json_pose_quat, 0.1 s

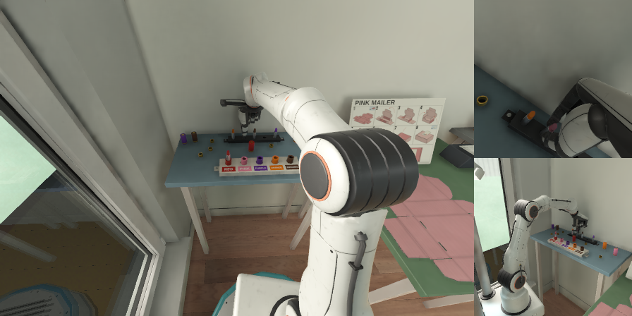R 718 226 60, 3 2 -100, 98 18 4, 1, tips 21 48 177, 23 79 179, 9 62 98, -14 57 87, -30 57 79. Base. Camera 25 168 515, 73 10 -67, 13 -99 0
{"arm": {"position": [0.718, 0.226, 0.060], "rotation": [0.007, 0.639, 0.769, 0.018], "gripper": 0.001, "thumb": [0.021, 0.048, 0.177], "index": [0.023, 0.079, 0.179], "middle": [0.009, 0.062, 0.098], "ring": [-0.014, 0.057, 0.087], "little": [-0.030, 0.057, 0.079]}, "base": [0.000, 0.000, 0.000]}

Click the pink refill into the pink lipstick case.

{"arm": {"position": [0.700, 0.223, 0.083], "gripper": 0.000, "thumb": [0.023, 0.061, 0.173], "index": [0.024, 0.066, 0.174], "middle": [0.009, 0.062, 0.094], "ring": [-0.014, 0.058, 0.083], "little": [-0.030, 0.058, 0.076]}}
